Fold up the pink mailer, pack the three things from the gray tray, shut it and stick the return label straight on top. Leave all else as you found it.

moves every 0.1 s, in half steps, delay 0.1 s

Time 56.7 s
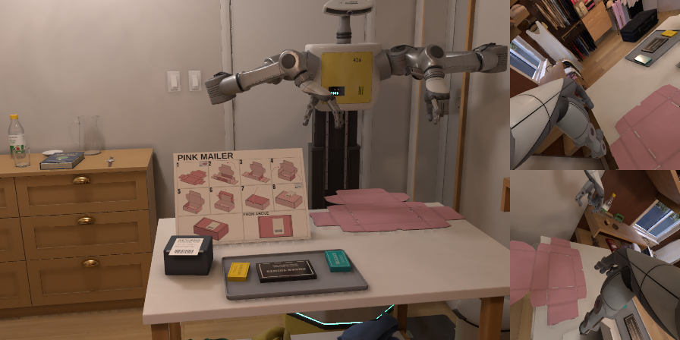C514 R556575698500600500585500448104t509490633i525613635m507613636r488614631e466550760 L647575691500600500503500600030t515481622i516417623m507453580r489456571e725528765

R539562504500486500500 L508534529497524502500
R549578505500482500500 L509544535496532505500
R556588508500478500500 L509548538495536506500
R556590508498478501500 L508550540495536506500
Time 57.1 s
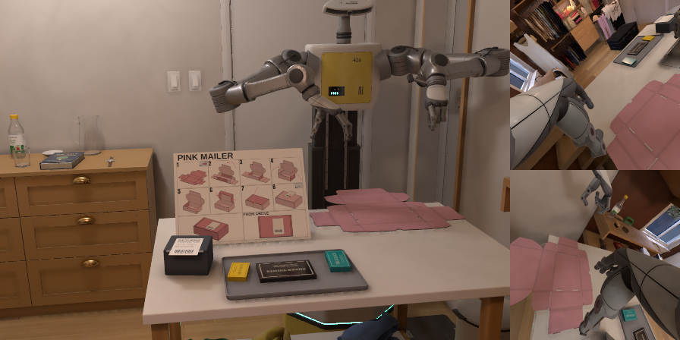C514 R566591699500600500592500460104t509490633i525613635m507613636r489614631e473560757 L648584698497600497524504597030t515481622i516417623m507453580r489456571e732533773

R555590506497478499500 L507550542495536506500
R555590506499478498500 L508550540495536506500
R555590506499478498500 L507550539495538506500
R555590506500478500500 L507552539496536505500
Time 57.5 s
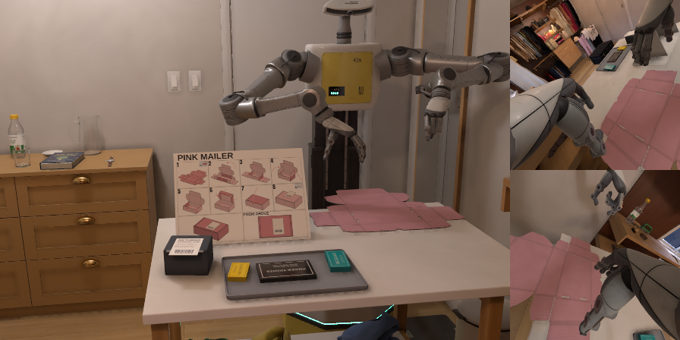C514 R576608700500600500596500473104t509490633i525613635m507613636r489614631e479569755 L649593705493600495546508589030t515481622i516417623m507453580r489456571e736536780

R553590507500478500500 L507552539496536505500
R553590507499478498500 L507550539495536506500
R553590507497478499500 L507550539495536506500
R554590504497478499500 L507550539496536505500e505488511
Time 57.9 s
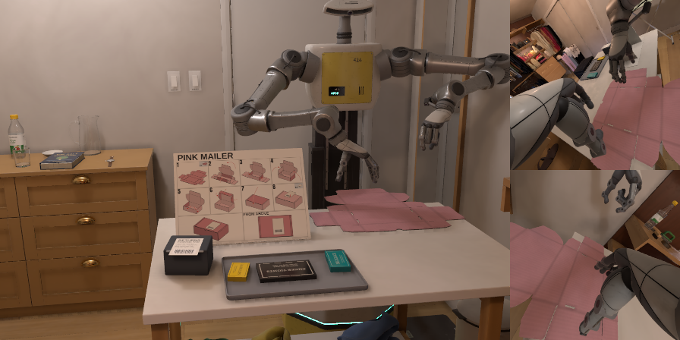C514 R588627701500600501599500489104t509490633i525613635m507613636r489614631e490578753 L651604712488599493567513574030t515481622i516417623m507453580r489456571e740539788

R554588504497478499500e567536488 L506550540496536505500e501476502
R552588505500478500500 L506550540496538505500e498470489
R541582506500482500500e559536491 L506552540496536505500e492466481
R526562502499490498500e545520498 L505546535496534505500e484456470
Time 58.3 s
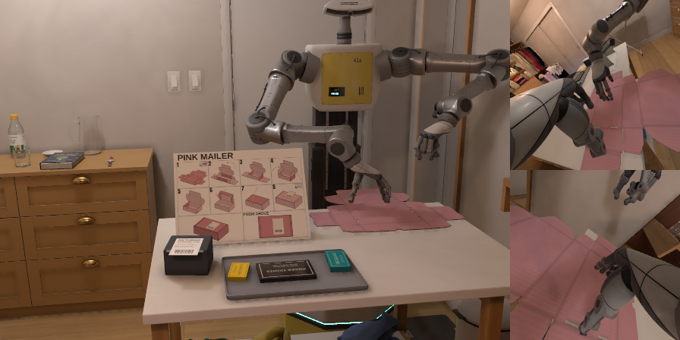C514 R599646702500600501600500505104t509490633i525613635m507613636r489614631e503586750 L652615720483598494583518553030t515481622i516417623m507453580r489456571e742535790

R511550502497496499500e522508504 L507544534496534505500e484474470
R503542505e519518506 L504548538495534503500
R497526502 L499544542498536504500
R495524503 L503548539498538504500
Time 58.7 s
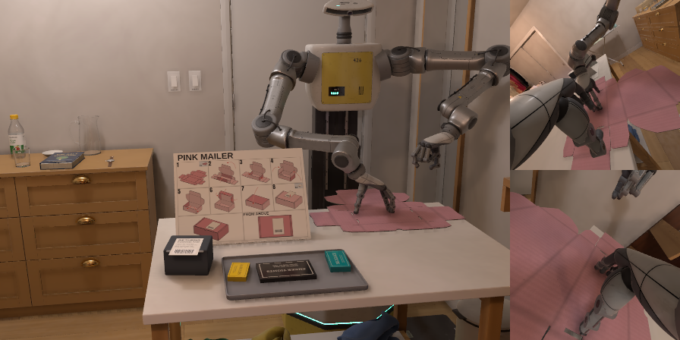C514 R602654702502600499600498508104t509490633i525613635m507612634r489614631e509589751 L653625727478597494592523531030t515481622i516417623m507453580r489456571e740531786

L503544532498534504500
L501536523498526504500
Rm499501502 L500522514499518503500
hold
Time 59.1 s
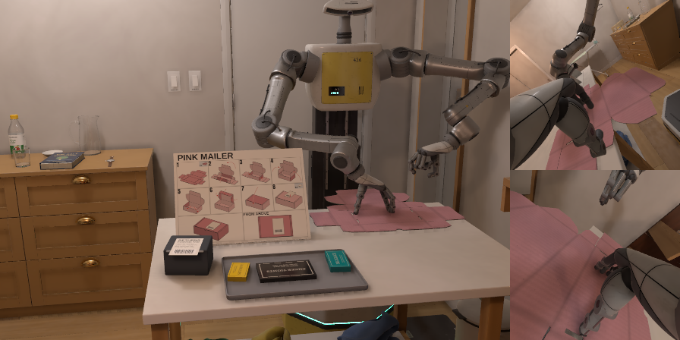C514 R602654701503600499600497508104t509489633i525613635m507612634r489614631e509590752 L654633734474597497596526510030t515481622i516417623m507453580r489456571e741544789

Rt500502500
hold
Rt500502501m498502503 L500500500
R498520511t500503501
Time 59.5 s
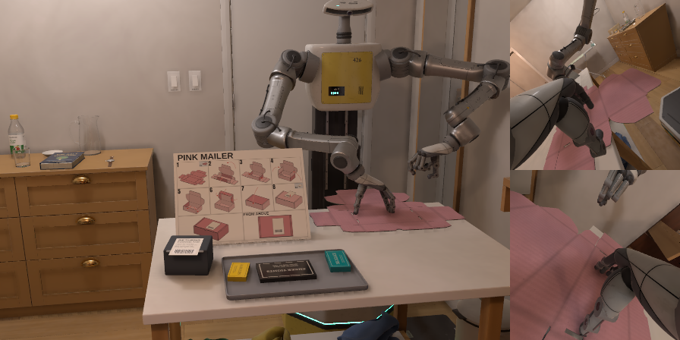C514 R602654701503600499600497508104t509488632i525613635m507612634r489614631e509590751 L654634734474596498596526508030t515481622i516417623m507453580r489456571e740546789

R503520522
R507522534t500503501m498503502
R509522542t500504501m501505502
R510522539
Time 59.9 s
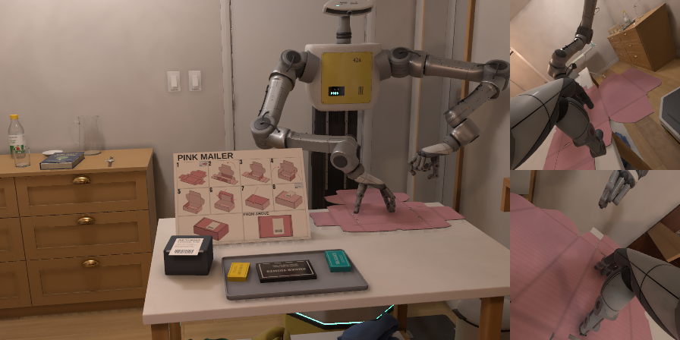C514 R603654704504600498600496507104t509489633i525613635m501610636r488614631e508592753 L654634734474597498596526508030t515481622i516417623m507453580r489456571e740546789

R504522527t501505501m505506501
Rm506505501
Rt501505501m504503500
Rt501505501m505502501
Rt501506501 L497506499498496501500
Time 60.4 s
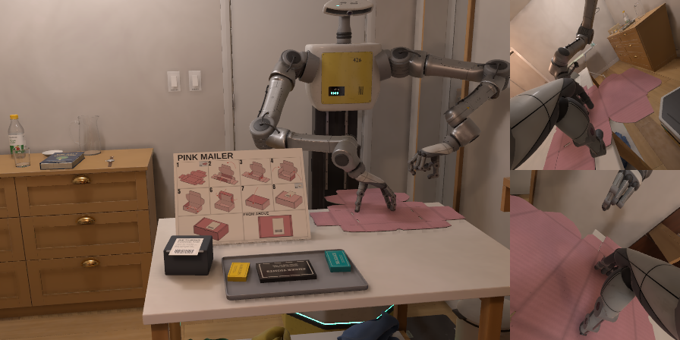C514 R604654707503600498600497507104t509490633i525613635m502615636r488614631e507593754 L654634734474597498596526509030t515481622i516417623m507453580r489456571e740546789

Rt501505501m506501501 L496516501497490507500
Rt501504501m506500501 L493532500496484512500
Rm507499501 L493544500495476518500
L490550500495472521500
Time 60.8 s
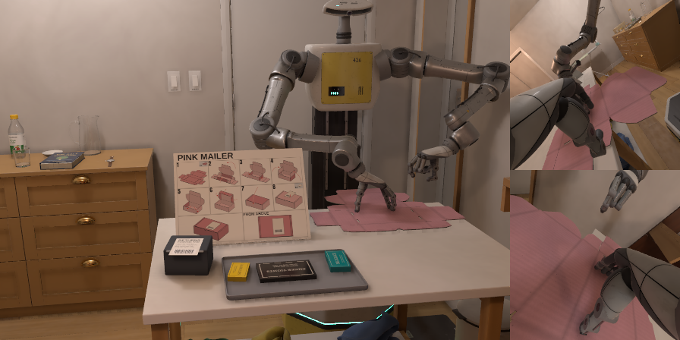C514 R604654707503600498600497507104t509490632i525613635m503616635r488614631e508593754 L653638733469595494593532516030t515481622i516417623m507453580r489456571e741552793

Rm507498501 L488552501495470521500e496576539
Rm508497501 L490554500494472519500e491582543
Rm507496502 L489558498494478519500
L488556496494484516500
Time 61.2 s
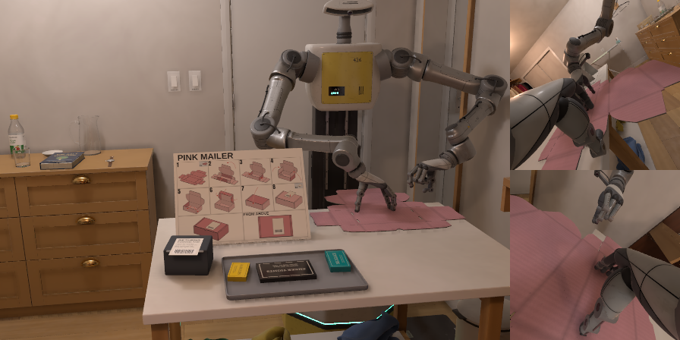C514 R604654707503600498600497507104t509489632i525613635m506616634r489614631e508593754 L650649733458589484583545532030t515481622i516417623m507453580r489456571e739569802

Rm506495502 L485548496495490513500
Rm506494502 L477532491496494508500
Rm506493502 L469516490
L462502487
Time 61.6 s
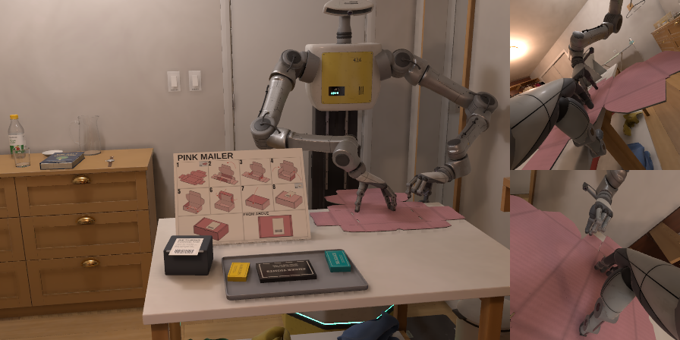C514 R604654707503600498600497507104t509489632i525613635m507616635r489614631e508593754 L647657731452585479577553536030t515481622i516417623m507453580r489456571e735581807

Rm504492502 L462498487
Rm504492503 L470490489
Rm503491503 L488480493e501482477
L498474497501504497500e507472478
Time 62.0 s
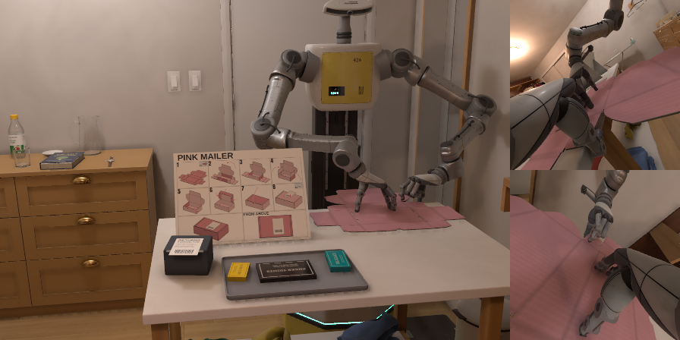C514 R604654707503600498600497507104t509488632i525613635m508616634r489614631e508593754 L640658728452585478577553536030t515481622i516417623m507453580r489456571e733582802

Rm503490503 L501474494501508497500e505470472
Rm502490503 L498476494501512494500e502466464
Rm502489502 L495476493503516491500
L489474495505518489500
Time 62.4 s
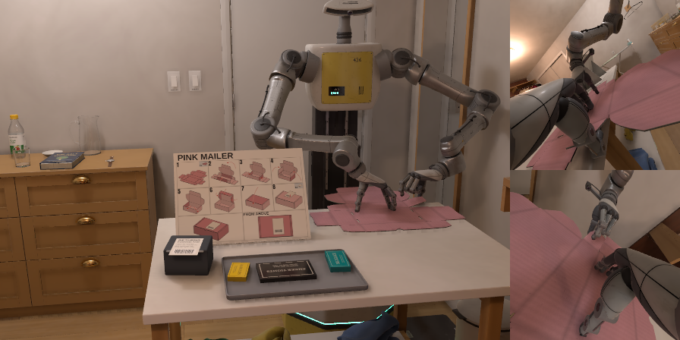C514 R605654707503600498600497507104t509488632i525613635m508615635r489614631e508593754 L640653727453586481580551532031t514482622i516417623m507453580r489456571e734575797

L485472496505520489500
Rm502488503 L477472499504522488500
L466472499503524486500t500498500
Rm502488503 L454476500502526489500
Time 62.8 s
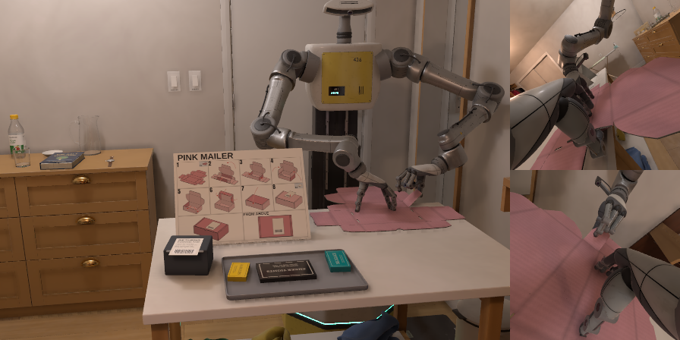C514 R605654707503600498600497507104t509488632i525613635m507615635r489614631e508593754 L638648727457590489587544522031t514482622i516417623m507453580r489456571e733566787

Rm502488503 L444482500502528489500
Rm502487503 L437496500502524489500e450486427
L433514498500520490500t500498499e444498432
L440532500501514494500e446520450
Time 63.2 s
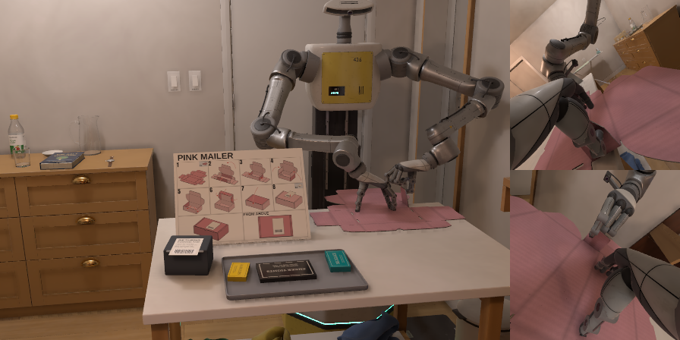C514 R605654707503600498600497508104t509488632i525613635m507614635r489614631e508593754 L626646727464593498593536504030t514481622i516417623m507453580r489456571e723561770

Rm502486503 L451540500
L471522500t500499500
L491482501
L511448502499498498500
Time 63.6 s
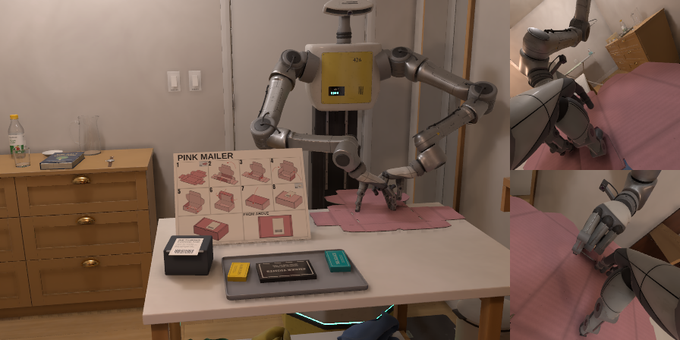C514 R605654707503600498600497508104t509488632i525613635m507614635r489614631e508593754 L617651727465594501594535500029t515480622i516417623m507453580r489456571e718563766

Rm501485502 L523434501499492498500
L527438501500488500500t500501500e530440508
L524448500501488502500e527448511
Rm502485502 L517466500501492502500
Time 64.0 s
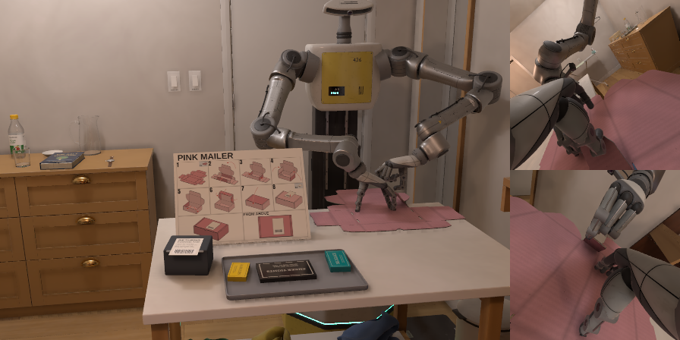C514 R605654708503600498600497508104t509488632i525613635m506614635r489614631e508593754 L621640727466594498594534505029t515480622i516417623m507453580r489456571e723553766

L507486500500496500500
hold
Rm502484502
hold
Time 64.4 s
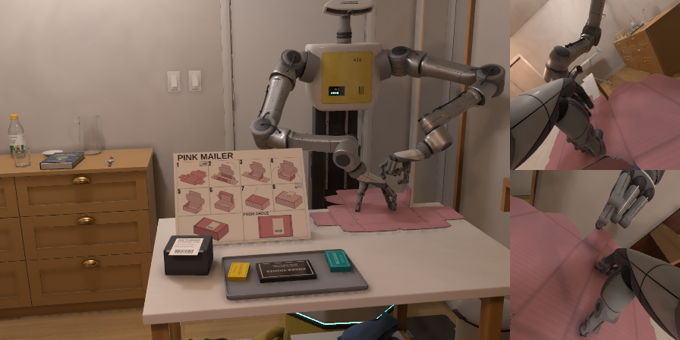C514 R605654708503600498600497508104t509488632i525613635m506614635r489614631e508593754 L624636727466594497594534508029t515481622i516417623m507453580r489456571e725549767

Rm502484503 L498498501
hold
L496498501
hold
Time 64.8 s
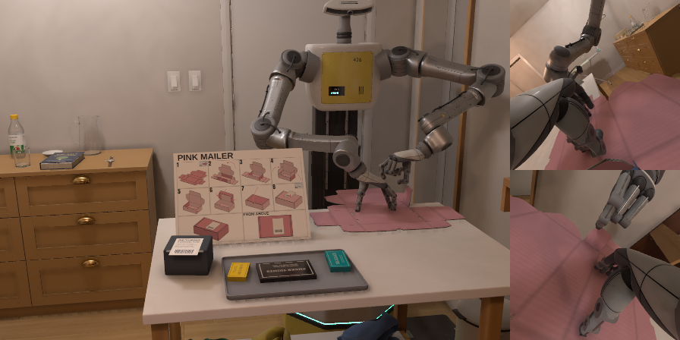C514 R605654708503600498600497508104t509488632i525613635m506614635r489614631e508593754 L624636727466594497594534508029t515481622i516417623m507453580r489456571e725549767

hold
Rm503483502
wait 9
Rm502482502
hold
hold
hold
Rm502482503
hold
hold
hold
hold
hold
Rm502482502
hold
hold
hold
hold
hold
L518488488499500496500
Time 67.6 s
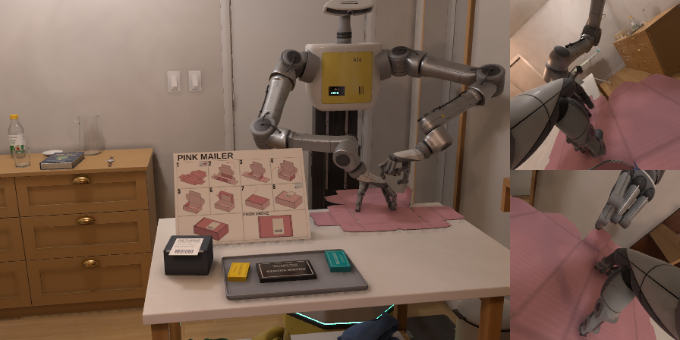C514 R605654708504600498600497508104t509489632i525613635m506613635r489614631e508593754 L624636727466594497594534508029t515481622i516417623m507453580r489456571e725548767

Rm502481502 L541480475500500493500
L565484460500500490500
L582502453502500489500e515502519
L590518451502500489500e509510513
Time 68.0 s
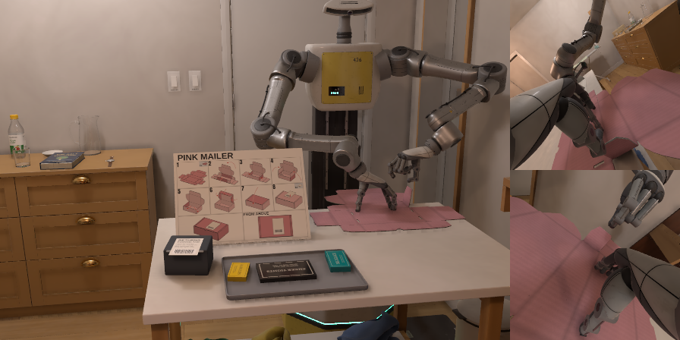C514 R605654708504600498600497508104t509489632i525613635m506613635r489614631e508593754 L634633721471596497595529508029t515481622i516417623m507453580r489456571e728547770

L590530451502500489500
L588540454500500490500
L586544456502500492500
L586546456502500492500e487532495
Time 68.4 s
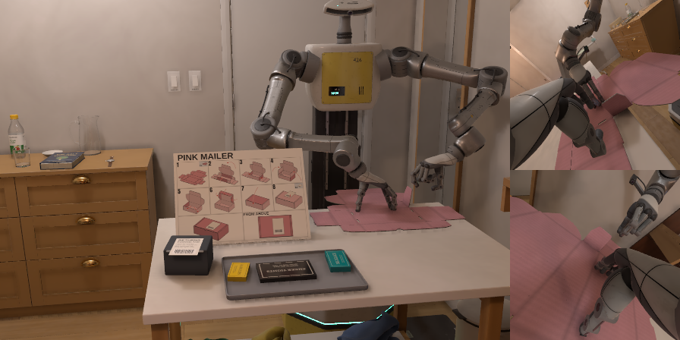C514 R605654708504600498600497508104t509489632i525613635m506613635r489614631e508593754 L653640711477597498597523508029t515481622i516417623m507453580r489456571e729550773

L583546458500500493500e481528486
L571546461500500493500e478534489
L555548470500500493500e474538486
L528544484
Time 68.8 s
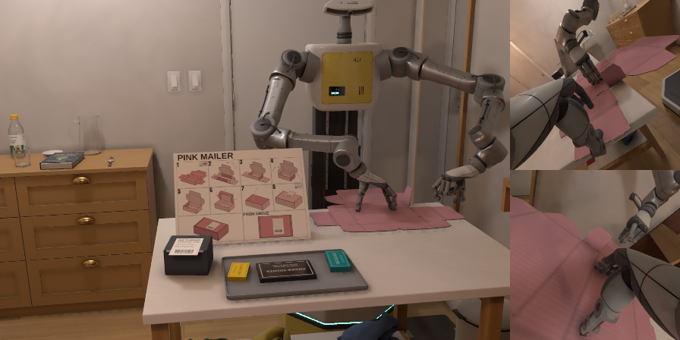C514 R605654708504600498600497508104t509489632i525613635m506613635r489614631e508593754 L671651702481598499598519508029t515481622i516417623m507453580r489456571e725559771

L501536494
L484522499
Rm503482502 L480510499
L479500498
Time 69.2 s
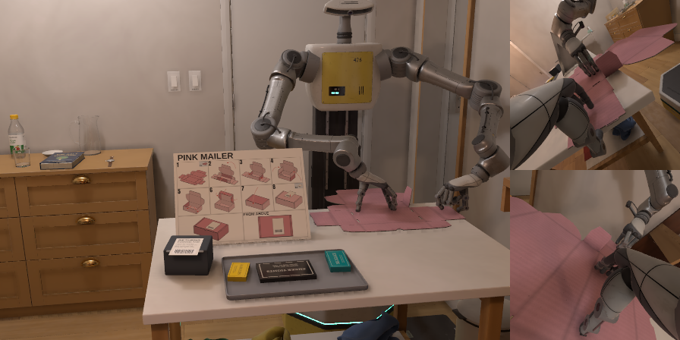C514 R605654708504600498600497508104t509489632i525613635m506613635r489614631e508593754 L671657701482598499598518508029t515481622i516417623m507453580r489456571e723563770

L480498499
L486498500
Rm502483502
L493498500499500503500t501495501
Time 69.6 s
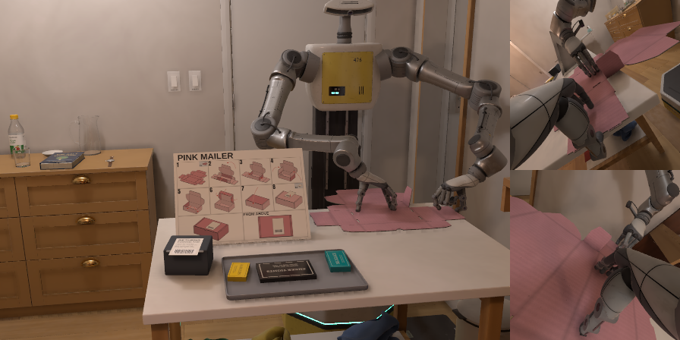C514 R605654708503600498600497508104t509489632i525613635m507612635r489614631e508593754 L668657701483598499598517508033t514485622i516417623m507453580r489456571e722563769

L494496499
Rm502484502 L496494501501500504500t501494500
L496494501499500506500t501493500
Rm501484502 L496494501499500506500t501492499
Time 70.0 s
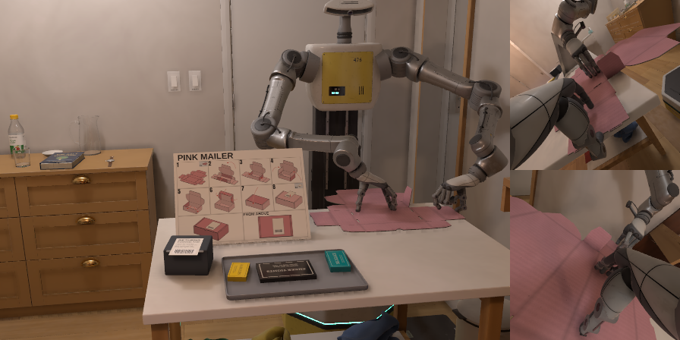C514 R605654708503600498600497508104t509489632i525613635m507612635r489614631e508593754 L668656701480598499598520508033t514485623i516417623m507453580r489456571e722564770

Rm501485502 L496494501499500506500
L496494501500500507500t501491499
L493494500500500507500
Rm501485503 L494494502500500507500t502491499
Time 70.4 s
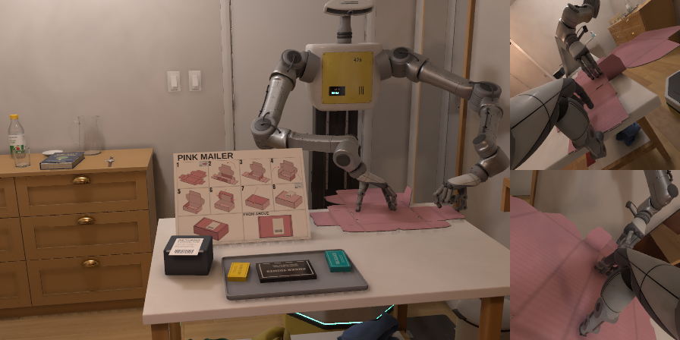C514 R605654708503600498600497508104t509489632i525613635m507612635r489614631e508593754 L669655701476597498597524509032t514484623i516417623m507453580r489456571e723565771

Rm501486503 L493494500498500508500t502490499
L494494502498500508500
L494494502500502507500
L494494502501502509500t502490498
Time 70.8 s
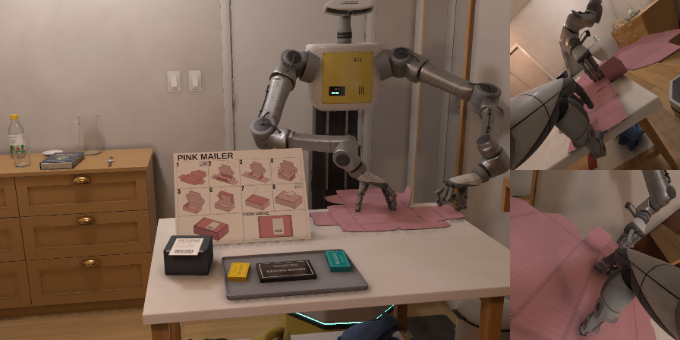C514 R605654708504600498600496508104t509489632i525613635m507611635r489614631e508593754 L669654701472596497596528509031t514483623i516417623m507453580r489456571e723566772

Rm501487502 L493494500500500510500
L494492502499500513500t502490498
L494492502499500513500
Rm502488503 L494492502499500513500e491512494
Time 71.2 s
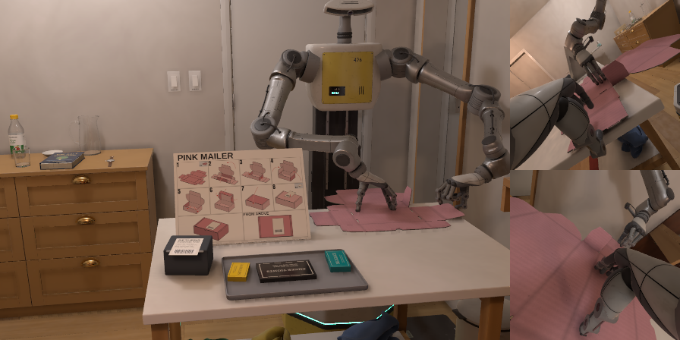C514 R605654708504600498600497508104t509489632i525613635m507611635r489614631e508593754 L669652701464593497593536508030t515481621i516417623m507453580r489456571e723569773

L494492502499500513500
Rm501489503 L493488500499500513500
L491484501500500514500t501492500e492522506
L484474501501500512500e497520509
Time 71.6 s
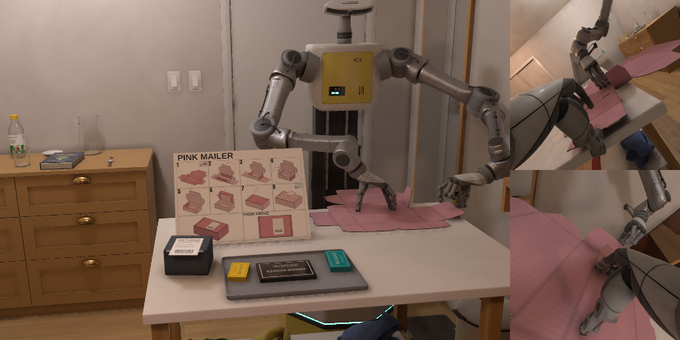C514 R605654708504600498600496508104t509489632i525613635m507611636r489614631e508593754 L669650701458590496590543508028t515480621i516417623m507453580r489456571e722570773

Rm501489502 L477468501
Rm501490502 L466468499501502497500t501493500
L460472498501502487500
L454478500501500480500
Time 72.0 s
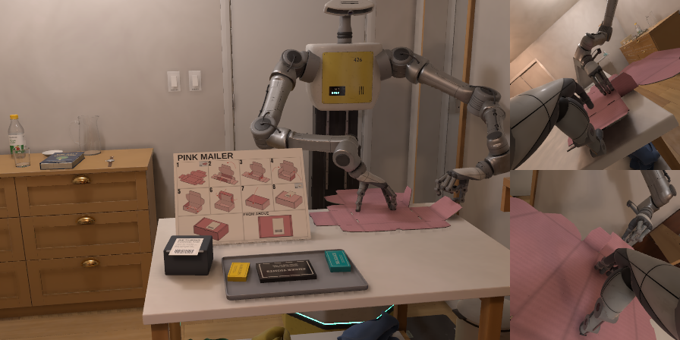C514 R605654708504600498600497508104t509489632i525613635m507611635r489614631e508593754 L666644700457590496590543508029t515480622i516417623m507453580r489456571e724570775

Rm501491502 L450484498501500477500
Rm501492502 L446492498501500477500t501494501
L440496497503500476500e484462462
L437496497503500476500t500499501e476458454
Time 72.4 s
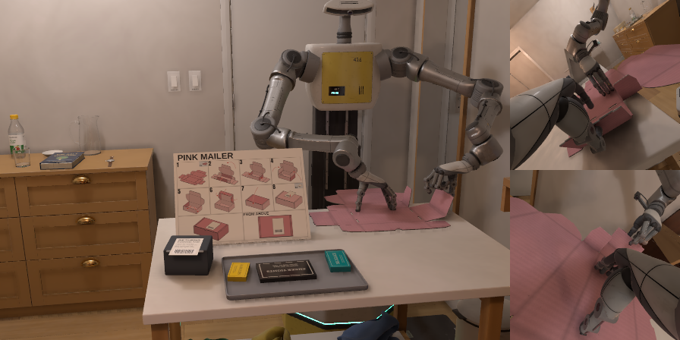C514 R605654708503600499600497508104t509490632i525613635m507611635r489614631e508593754 L655642700475597498596525508025t515476622i516417623m507453580r489456571e724560770

Rm501492502 L439494496501500480500t500500501
L469476497500500486500t500501500
R492522506m501493502 L510454500500500490500
L560454503t500500499
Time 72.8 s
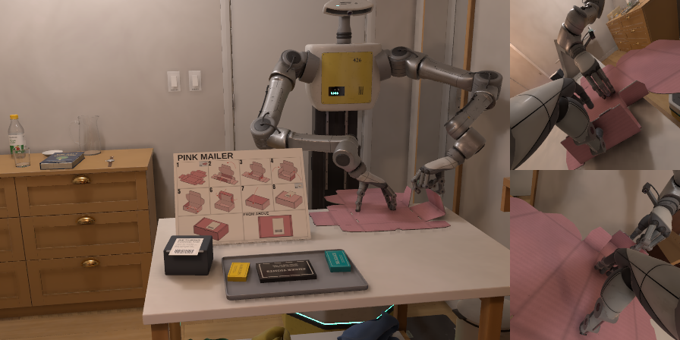C514 R605654708503600499600497508104t509490632i525613635m507612635r489614631e508593754 L649639699485599499599515509027t515479623i516417623m507453580r489456571e721554765

Rm501493503 L594470503501498497500e535478534
L612480504t500501500e534482535
L613482502501498497500t500502500e530484533
Rm501494502 L610482502501498497500t500502500e526488531
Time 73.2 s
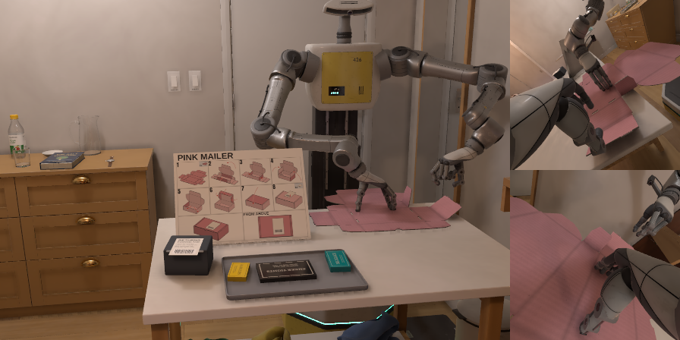C514 R605654708503600498600497508104t509490632i525613635m506612636r489614631e508593754 L668632700487599499599513510027t515479622i516417623m507453580r489456571e728547771

L606482502501496497500t500502500e521490524
L589484502
Rm501495502 L566490501502498496500
L534494501
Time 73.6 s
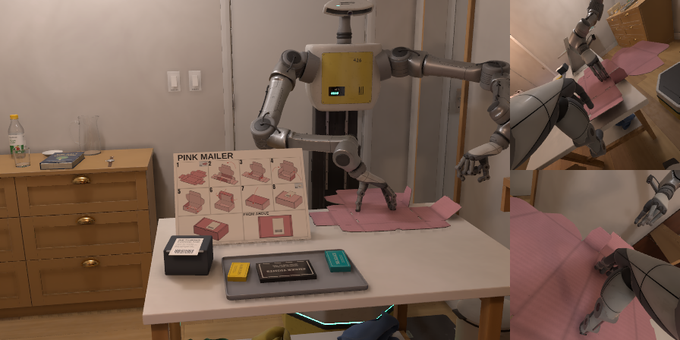C514 R605654708503600498600497508104t509490632i525613635m506611635r489614631e508593754 L690629700489599498599511512029t515481622i516417623m507453580r489456571e734545778

hold
hold
Rm501496502
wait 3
Rm502497502 L497500499
hold
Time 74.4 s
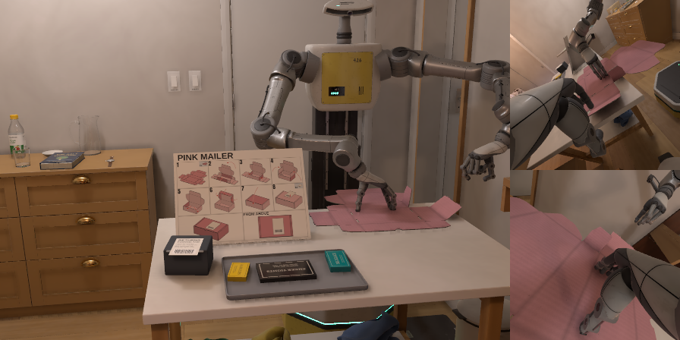C514 R605654708503600498600497508104t509490632i525613635m506612635r489614631e508593754 L692629700490599499599510512030t515481622i516417623m507453580r489456571e734544778

hold
hold
Rm501498502
hold
hold
hold
Rm501498502
hold
hold
Rm501499502
hold
hold
hold
Rm501499502
hold
hold
hold
Rm501500502
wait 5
Rm500500501
hold
hold
Lt499503504i500495506m500500507r500501503
Lt497512510i503485511m499492529r500503518
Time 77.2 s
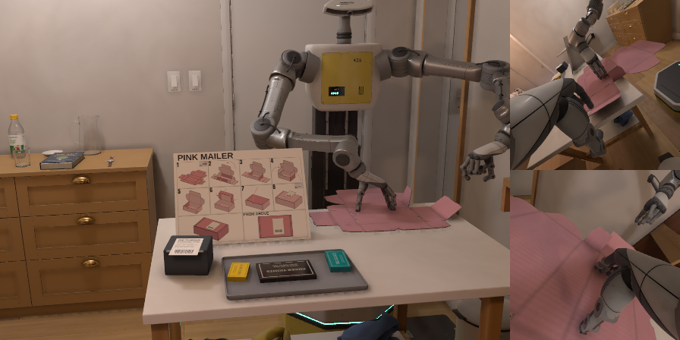C514 R605654708503600498600497508104t509491633i525613635m506612635r489614631e508593754 L692629700490599499599510512030t514481622i516417624m507453580r489456571e734545778

Lt495522511i504476511m499464549r498482548
Lt495525506i505478504m500439544r497446556
Rm501501502 Li506488500m501445524r499432538
Li503495499m501475506r502456512
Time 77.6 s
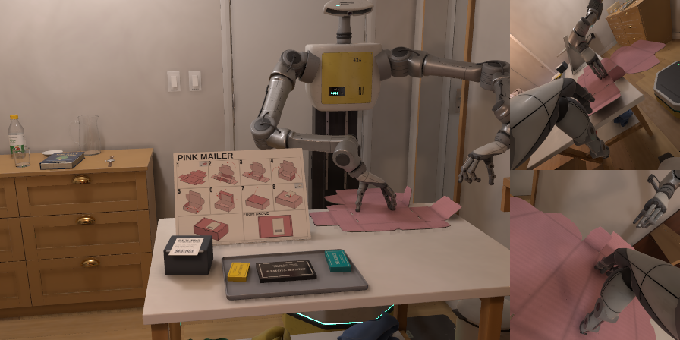C514 R605654708503600498600497508104t509491633i525613635m506612635r489614631e508593754 L692629700490599499599510512098t509508634i522389635m506399636r487411633e734545778

Li503499500m501489500r502481499
Lr501491498
Lt500498500i501501500m500499499r500498499
R495506506m501501501 L489500505t501494501i500504501m500506500r500504500
